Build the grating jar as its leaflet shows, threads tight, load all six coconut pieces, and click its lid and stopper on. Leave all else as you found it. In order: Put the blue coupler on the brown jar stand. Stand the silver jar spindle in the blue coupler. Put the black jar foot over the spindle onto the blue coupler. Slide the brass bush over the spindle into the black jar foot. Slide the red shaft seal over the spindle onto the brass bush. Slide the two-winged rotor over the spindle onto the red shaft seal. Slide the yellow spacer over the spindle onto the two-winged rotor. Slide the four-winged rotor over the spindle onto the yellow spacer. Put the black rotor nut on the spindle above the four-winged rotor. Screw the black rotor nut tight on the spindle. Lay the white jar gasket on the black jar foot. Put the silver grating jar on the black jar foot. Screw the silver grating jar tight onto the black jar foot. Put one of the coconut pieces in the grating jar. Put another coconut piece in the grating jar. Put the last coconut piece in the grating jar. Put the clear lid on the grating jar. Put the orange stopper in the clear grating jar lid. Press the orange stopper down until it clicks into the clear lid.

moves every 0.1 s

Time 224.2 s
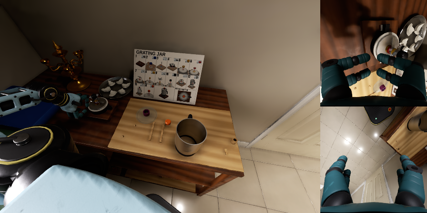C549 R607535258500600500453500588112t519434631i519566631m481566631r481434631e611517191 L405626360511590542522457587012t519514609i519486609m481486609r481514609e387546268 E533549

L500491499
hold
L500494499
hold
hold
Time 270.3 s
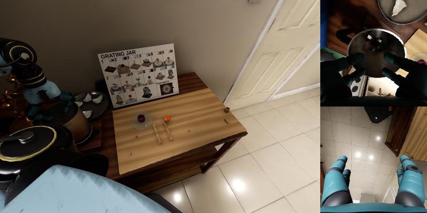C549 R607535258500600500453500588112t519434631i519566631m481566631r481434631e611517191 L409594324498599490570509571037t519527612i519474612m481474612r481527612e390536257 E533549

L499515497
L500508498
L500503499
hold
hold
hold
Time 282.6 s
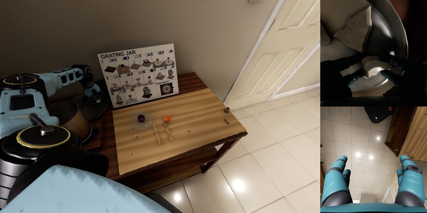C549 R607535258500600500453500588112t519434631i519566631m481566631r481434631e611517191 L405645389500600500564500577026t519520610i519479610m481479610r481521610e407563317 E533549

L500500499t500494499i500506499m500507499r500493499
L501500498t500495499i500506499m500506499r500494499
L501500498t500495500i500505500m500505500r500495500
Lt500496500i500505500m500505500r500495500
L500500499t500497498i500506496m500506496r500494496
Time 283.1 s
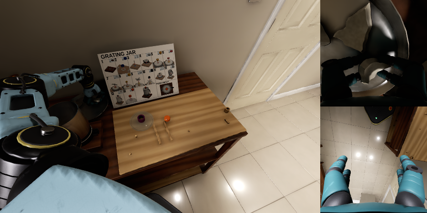C549 R607535258500600500453500588112t519434631i519566631m481566631r481434631e611517191 L405646388500600500564500577011t519513609i519486609m481486609r481514609e407563317 E533549

Lt500494494i500511491m500512491r500489491
Lt500494494i500511490m500511490r500489490
L500500499t500497497i500505495m500506495r500495495
Lt500497500i500502502m500503500r500497501
L500494499t500499501i500497506m500501502r500499503
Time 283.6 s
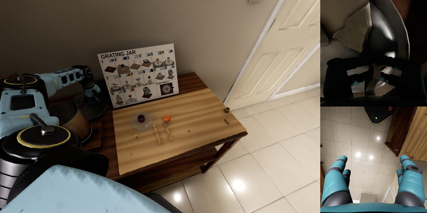C549 R607535258500600500453500588112t519434631i519566631m481566631r481434631e611517191 L405646388500600500564500577000t519508605i519495603m481494604r481506604e407563317 E533549

L500484499t500500502i500496506m500499503r500500503
L499467497t500500502i500498502r500501502
L497449492t500502502i500498501m500498502r500502502
L491438482i500498501r500503502
L484435469499499500500t500502501m500497501
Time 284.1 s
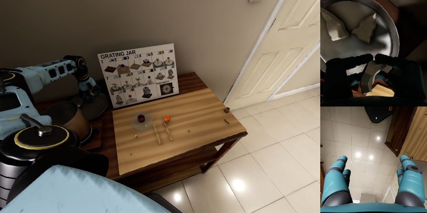C549 R607535258500600500453500588112t519434631i519566631m481566631r481434631e611517191 L404633387500600500564500577002t519510608i519491607m481492607r481508607e402556312 E533549

L479435457498499500500i500498501r500502501e471467458
L478437450497500500500m500498501r500502501
L481438445496500500500t500501501
L486439443496500500500i500499501
L492439441496500500500
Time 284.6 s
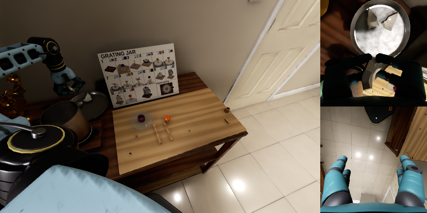C549 R607534258500600500452500588112t519434631i519566631m481566631r481434631e611516191 L396605366499600498564502577006t519511609i519489608m481489608r481511608e392542293 E533549

L497440440496500500500e490477448
L504442438496500500500i500499500m500499500e494480448
L511447436495500500500e497484448
L520459434495500500500e500487448
L530474432495500500500e503491448
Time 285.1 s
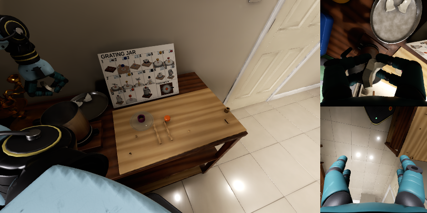C549 R607535258500600500453500588112t519434631i519566631m481566631r481434631e611517191 L400584341498600495564505577007t519511609i519488609m481488609r481511608e389534271 E533549

L534491438495500500500
L531504450
L522509466
L512507481
L505504491
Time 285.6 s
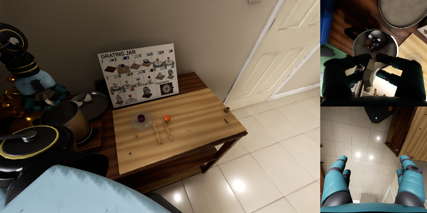C549 R607534258500600500453500588112t519434631i519566631m481566631r481434631e611516192 L409585326497600492564508577007t519511609i519488609m481488609r481511608e391532257 E533549

hold
hold
L501500499499500500500
hold
hold
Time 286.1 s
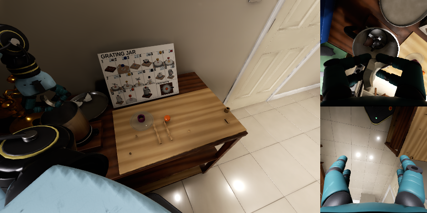C549 R607534258500600500452500588112t519434631i519566631m481566631r481434631e611516192 L410585325498600490564509577007t519511609i519488609m481488609r481511608e391532257 E533549

L499507499r500501500
L499514498t500504501i500496502m500496502r500505502
L498521497t500511502i500489503m500489503r500512503
L499524497t500515503i500485504m500485504r500516504
L499525497t500513502i500487502m500487502
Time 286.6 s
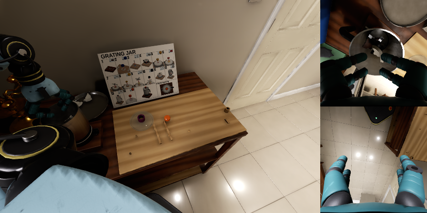C549 R607534258500600500452500588112t519434631i519566631m481566631r481434631e611516192 L409592325498599490564509577029t519523612i519478612m481478612r481523612e391533257 E533549

L499522497
L499515498
Lm500498500
L500503499
hold
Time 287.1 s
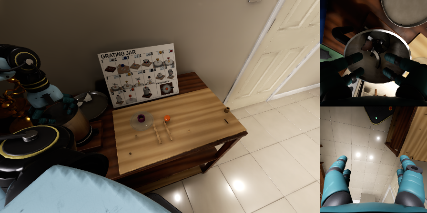C549 R607534258500600500453500588112t519434631i519566631m481566631r481434631e611516192 L409597324498599490564509577040t519528612i519472612m481472612r481528613e391533256 E533549

hold
hold
hold
L500485499e500501499
L501471502500498500500e500499502
L508465517501489501500e498497517
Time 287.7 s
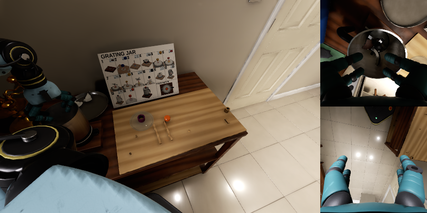C549 R607535258500600500452500588112t519434631i519566631m481566631r481434631e611517191 L409592325498599490563509577040t519528612i519472612m481472612r481528613e391533256 E533549

L517468534502479502500
L522479548502470502500
L524490556502464502500
L520501557503461502500
L515509556503460503500
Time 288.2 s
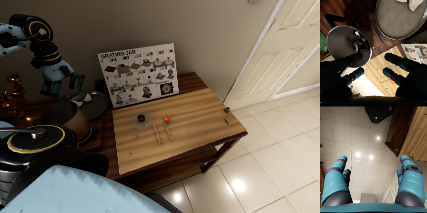C549 R607534258500600500452500588112t519434631i519566631m481566631r481434631e611516191 L417586344498600492524508597040t519528612i519472612m481472612r481528613e390531275 E533549

L507516552504459503500
L501522549504459502500e506515543
L494528545504459502500
L487533542504459502500
L480537538503459502500
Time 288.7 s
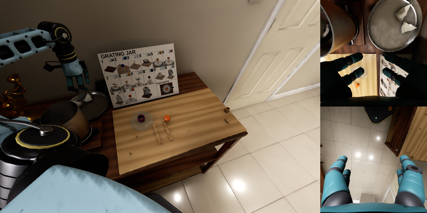C549 R607534258500600500453500588112t519434631i519566631m481566631r481434631e611517191 L416594362499600494473506596040t519528612i519472612m481472612r481528613e393536293 E533549

L473538535503459502500
L466539531504459502500
L459541528504459502500
L452544524504459502500
L446547521503459502500
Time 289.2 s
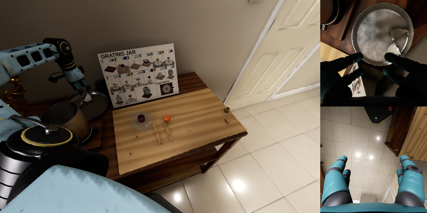C549 R607534258500600500452500588112t519434631i519566631m481566631r481434631e611517191 L401613376501600497422502562040t519528612i519472612m481472612r481528613e396543302 E533549

L440551517503461502500
L439553512503463502500
L449550508503471502500
L464543504502480502500
L479529501502489502500
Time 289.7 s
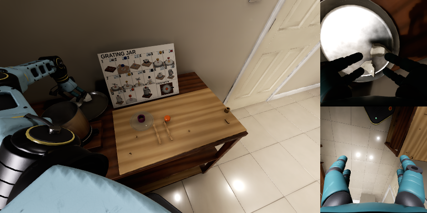C549 R607534258500600500452500588112t519434631i519566631m481566631r481434631e611517191 L381632381501600499403501525040t519528612i519472612m481472612r481528613e400554310 E533549

hold
L496506499
hold
hold
L500499499500499500500
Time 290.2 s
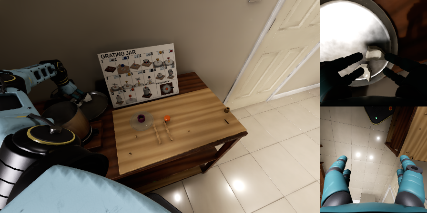C549 R607534258500600500452500588112t519434631i519566631m481566631r481434631e611517191 L380635381500600500403500523040t519528612i519472612m481472612r481528613e401556311 E533549

L500499499
hold
hold
L500503498500504500500
L501508497500508500500
L501515497500510500500
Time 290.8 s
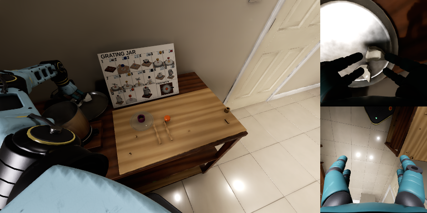C549 R607534258500600500452500588112t519434631i519566631m481566631r481434631e611517191 L380636381500600500403500525040t519528612i519472612m481472612r481528613e401557312 E533549

L501520497501509500500
L500522497501507500500
L500520497
L500513498
hold
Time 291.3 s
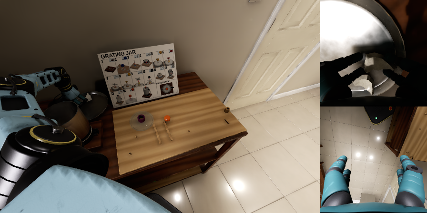C549 R607534258500600500453500588112t519434631i519566631m481566631r481434631e611517191 L380644380500600500406500534040t519528612i519472612m481472612r481528613e403560313 E533549

hold
L500501499
hold
hold
Lr500501500
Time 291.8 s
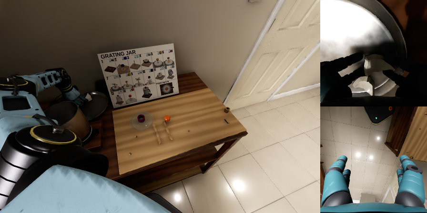C549 R607535258500600500453500588112t519434631i519566631m481566631r481434631e611517191 L380645380500600500406500534039t519528612i519472612m481472612r481528612e403561313 E533549

Lt500491497i500509497m500509497r500491497
hold
Lt500491497i500509497m500509497r500491497
L500500499t500494499i500506499m500506499r500494499
Lt500495500i500506500m500506500r500494500
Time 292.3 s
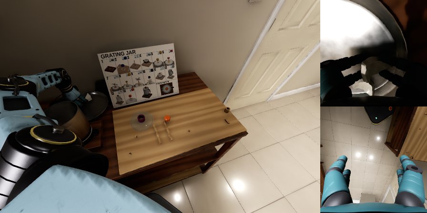C549 R607534258500600500453500588112t519434631i519566631m481566631r481434631e611517191 L380645380500600500406500534019t519517609i519482609m481482609r481518609e403561313 E533549

L501500499t500495500i500505500m500505500r500495500
Lt500496500i500505500m500505500r500495500
L500501499t500497497i500506495m500506495r500494495
Lt500494494i500511491m500511491r500489491
Li500510491m500510491r500490491
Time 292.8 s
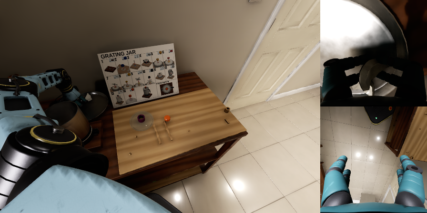C549 R607534258500600500453500588112t519434631i519566631m481566631r481434631e611517191 L380646380500600500406500534002t519510605i519492605m481491605r481508604e404561313 E533549

Lt500496498i500507496m500507496r500493496
Lt500497500i500502502m500503500r500498501
L501493499t500499501i500498505m500501502r500500503
L501483499t500500502i500497505m500500502r500501503
L503467497t500500502i500498502m500500502
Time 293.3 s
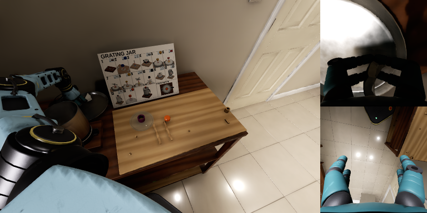C549 R607534258500600500453500588112t519434631i519566631m481566631r481434631e611517191 L380643380500600500406500534000t519508606i519493607m481493606r481507606e403560313 E533549

L506450495499500500500t500503502i500497501m500498502r500502502
L516438490498500499500i500497501m500497502r500503502
L529434483498500498500t500503501
L539434476497500498500i500498501e484460469
L544436469496500497500t500501501m500498501r500502501e486464466
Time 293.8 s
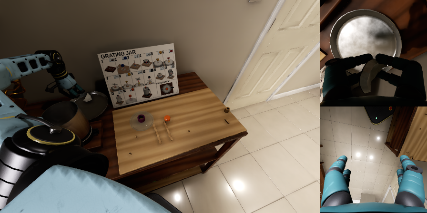C549 R607534258500600500453500588112t519434631i519566631m481566631r481434631e611517191 L389619375501600498406501534005t519511608i519490608m481490608r481510608e397545304 E533549

L544437464495500497500
L541438460495500496500i500499501
L537439456495500496500
L533439452494500496500
L528442446494500496500i500499500e496476459
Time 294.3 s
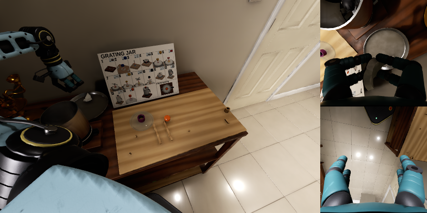C549 R607534258500600500453500588112t519434631i519566631m481566631r481434631e611516191 L405595359504600493406506533006t519511609i519489609m481489609r481511608e393531289 E533549

L524446440493500496500
L517458434493500496500
L509475427493500496500
L504491430494500495500
L500505442494500496500e502501453
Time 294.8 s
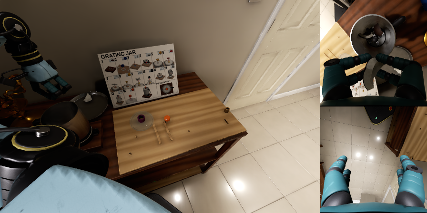C549 R607535258500600500453500588112t519434631i519566631m481566631r481434631e611517191 L410583333509599487406513533007t519511609i519488609m481489609r481511608e393524267 E533549

L500510460e499509469
L499508478
hold
hold
L500500498499500499500
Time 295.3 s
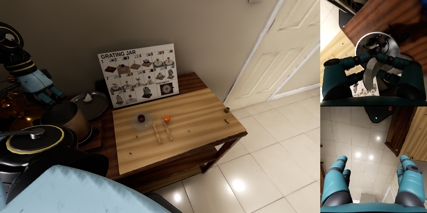C549 R607535258500600500453500588112t519434631i519566631m481566631r481434631e611517191 L410585325510598484407515532007t519511609i519488609m481489609r481511608e393526259 E533549

hold
hold
L501507498t500501500m500499500r500501500
L502515497t500504501i500496501m500496501r500504501
L503522495t500511503i500489503m500489503r500511503
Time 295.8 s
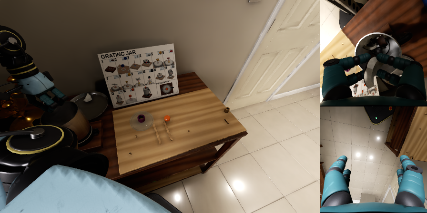C549 R607535258500600500453500588112t519434631i519566631m481566631r481434631e611517191 L410587325511598483407516532009t519513609i519488609m481488609r481512609e392526259 E533549

L503524495t500515503i500485503m500485503r500515503
L503524494i500487503m500487503r500513503
L503522495t500507501
L501516496
Lm500498500
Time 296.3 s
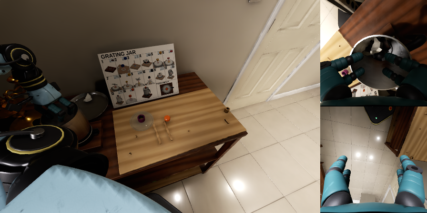C549 R607535258500600500453500588112t519434631i519566631m481566631r481434631e611517191 L411597323511598483407516532039t519528612i519473612m481473613r481527612e392527259 E533549

Lr500501500
hold
hold
L500485499
L498472502501501500500e498507496
L486464513502507500500e494514504
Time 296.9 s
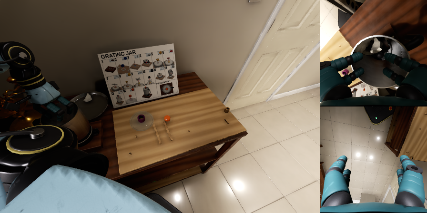C549 R607535258500600500453500588112t519434631i519566631m481566631r481434631e611517191 L411595323511598483407516532039t519528612i519472613m481472612r481528612e392527258 E533549

L471467526504513500500e492516517
L458480543505520499500e493510532
L452495555506525499500
L454510564507528500500
L460520569508529501500
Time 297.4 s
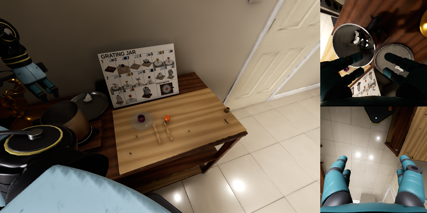C549 R607535258500600500452500588112t519434631i519566631m481566631r481434631e611517191 L396587340509599487419515557039t519528612i519472613m481472612r481528612e390532271 E533549

L469527572509530502500
L478532574509529503500
L488537574508529503500
L497541574508528503500
L504544572507526504500
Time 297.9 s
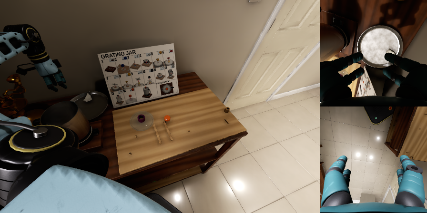C549 R607535258500600500452500588112t519434631i519566631m481566631r481434631e611517191 L387599370505600494448507585040t519528612i519472613m481472612r481528612e393543297 E533549

L509546567507524504500
L510545552505518503500
L509540535504512503500
L506527518503507502500
L503514508
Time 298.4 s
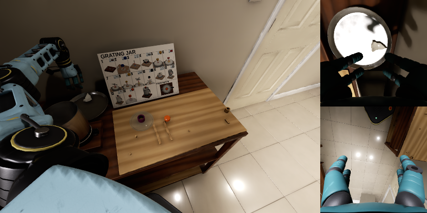C549 R607535258500600500453500588112t519434631i519566631m481566631r481434631e611517191 L390616390501600499469502595040t519528612i519472613m481472612r481528612e405556315 E533549

L501505502
hold
hold
hold
R501502499 L500502499
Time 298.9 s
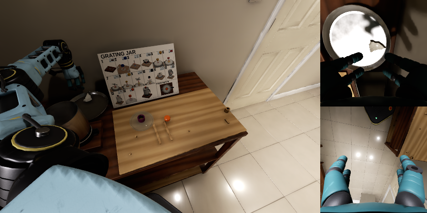C549 R607535258500600500452500588112t519434631i519566631m481566631r481434631e611517191 L390618391500600500471500596040t519528612i519472613m481472612r481528612e405557316 E533549

R500509498e500508500 L500508499e500508501
R500518498e500517500 L500517499e501517501
R500527498e500525500 L501525499e501524501
R501532499e501530499 L501531499e501529501
R501532499e501530499 L500531499e500530500
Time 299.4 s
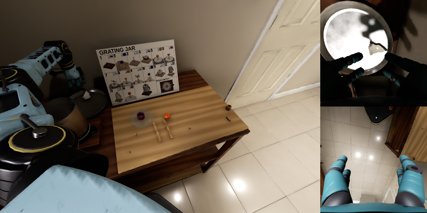C549 R607536258500600500452500588112t519434631i519566631m481566631r481434631e611517191 L390619391500600500471500596040t519528612i519472613m481472612r481528612e406557316 E533549

R501530498e501529500 L500529498e500529500
R500526498e500527501 L500525498e500527500
R500519498e498523502 L500518498e500524500
hold
hold
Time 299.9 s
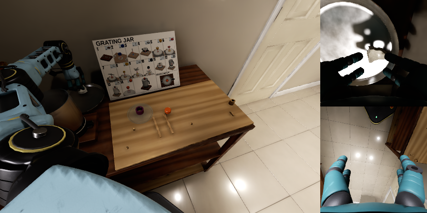C549 R607535258500600500453500588112t519434631i519566631m481566631r481434631e611517191 L390618391500600500471500596040t519528612i519472613m481472612r481528612e405557316 E533549

hold
hold
hold
L500506500500502501500
L500513502500503501500
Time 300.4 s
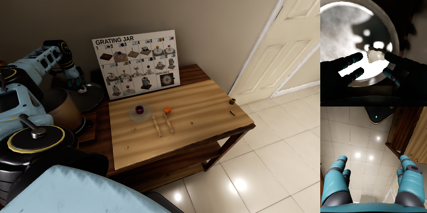C549 R607534258500600500452500588112t519434631i519566631m481566631r481434631e611516191 L390618391500600500472500596040t519528612i519472613m481472612r481528612e405557316 E533549

L499519502500503501500
L500521501
L500520500
L500517499
L500511499
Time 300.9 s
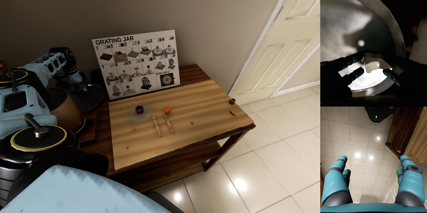C549 R607534258500600500452500588112t519434631i519566631m481566631r481434631e611516191 L390626392500600500474500596040t519528612i519472613m481472612r481528612e408560318 E533549

hold
hold
hold
hold
Lt500497497i500503497m500503497r500497497
Lt500491497i500509497m500509497r500491497
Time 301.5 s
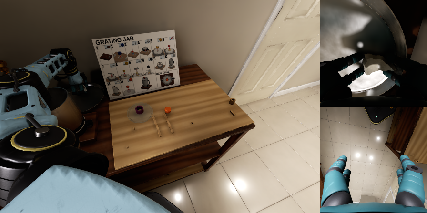C549 R607535258500600500452500588112t519434631i519566631m481566631r481434631e611516191 L390627392499600500474500596039t519528612i519472612m481472612r481528612e408560319 E533549

L500501499t500491497m500509497r500490497
Lt500490499i500509499m500510499r500490499
L500500498t500495499i500506499m500506499r500494499
Lt500495500i500506499m500505500r500495500
L500500499t500496500i500506500m500505500r500495500
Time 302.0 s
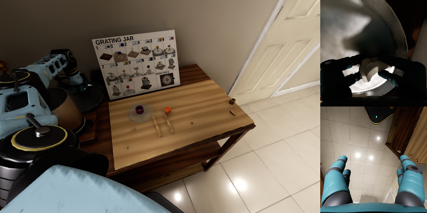C549 R607534258500600500452500588112t519434631i519566631m481566631r481434631e611516191 L390628392499600500474500596017t519516609i519483609m481483609r481517609e408560318 E533549

L500500499t500496498i500507496m500507496r500493496
Lt500493494i500512491m500512491r500488491
L500500499t500493494i500511490m500512490r500489490
Lt500497497i500505495m500505495r500495496
Lt500497501i500501502m500503500r500497501
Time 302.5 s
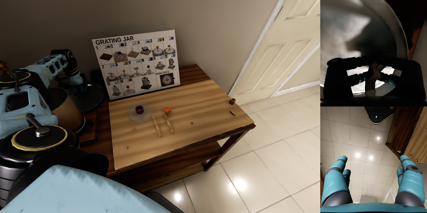C549 R607534258500600500453500588112t519434631i519566631m481566631r481434631e611516191 L390628392499600500474500596000t519508605i519496602m481494603r481506602e408560318 E533549

Lt500499502i500497506m500500502r500500503
L501498499t500500502i500496506m500499503r500501503
L501496499t500500502i500499503r500501503
L500493499t500501502i500499501m500500502
L500489498t500503502i500498501m500498502r500503502
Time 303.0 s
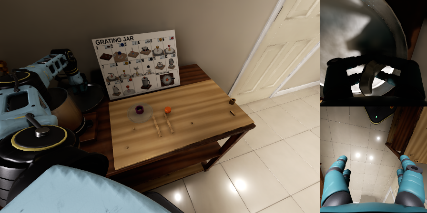C549 R607534258500600500453500588112t519434631i519566631m481566631r481434631e611516191 L390628392499600500474500596000t519507608i519493608m481492607r481507607e408560318 E533549

L500486498i500497501
L501485498m500497501r500503501
L501488499t500502500
hold
Li500499500
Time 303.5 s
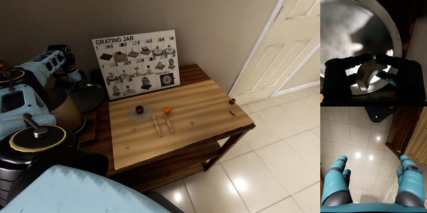C549 R607534258500600500453500588112t519434631i519566631m481566631r481434631e611516191 L390623392499600500474500596005t519511609i519490608m481489608r481510608e407559318 E533549

hold
Lr500501500
hold
R500498498 L500497498
R500493498e500493500 L500492498e500493500
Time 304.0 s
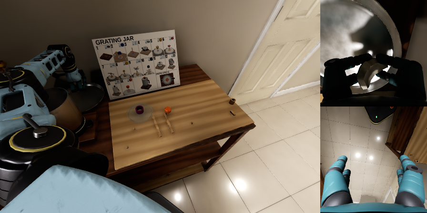C549 R607534258500600500453500588112t519434631i519566631m481566631r481434631e611516191 L390623392499600500474500596006t519512609i519489609m481489608r481511608e407559318 E533549

R500485498e500485500 L500484499e500485500
R500476498e500477501 L500475499e500478500
R501469498e499471502 L500468499e500474500
R501468499e499469502 L500467499e500472500
R501470499e499470501 L501469499e500471500
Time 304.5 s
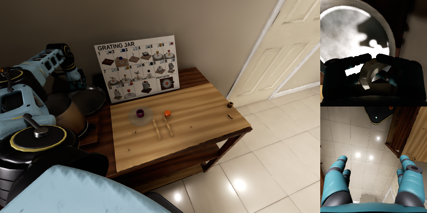C549 R607533258500600500453500588112t519434631i519566631m481566631r481434631e610516191 L390622392499600500474500596007t519512609i519489609m481489608r481511608e407558317 E533549

R500472498e500472501 L501471499e500472500
R500472498e500472501 L501470499e500472500
R500472498e500472501 L500471498e500473500
R500473498e500472501 L500472498e500473500
R500473498e500473501 L500472498e500473500
